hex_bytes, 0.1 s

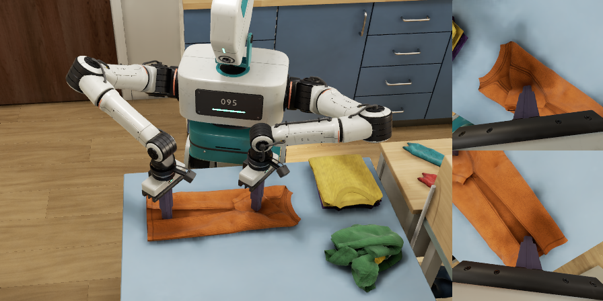R -149 1203 1086, 0 100 0, -61 0 -80, 0. L 109 1197 1123, 0 100 0, -61 0 -80, 0. Base. Camera 2037, 1 66 75, 100 -2 0

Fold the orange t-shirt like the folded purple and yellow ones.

82F8337FE8008027AFFFF7F07F18057FE80179DFFF800800800
